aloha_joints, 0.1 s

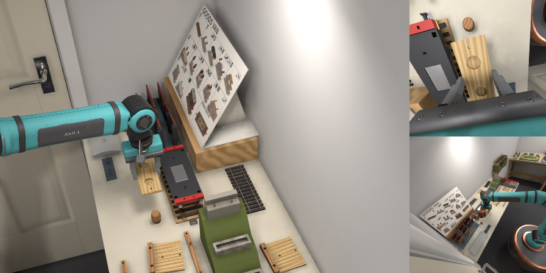R joints -2 7 97 0 76 -76, 719 19 95, 0 0 -100, -98 21 0, 61. Base. Camera 353 -1095 1243, 34 67 -66, 87 -48 -4
[-0.029, 0.114, 1.693, -0.004, 1.334, -1.328, 0.55, 0.000, 0.000, 0.000]

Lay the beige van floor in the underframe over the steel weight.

[-0.015, 0.153, 1.602, -0.005, 1.388, -1.341, 0.50, 0.000, 0.000, 0.000]
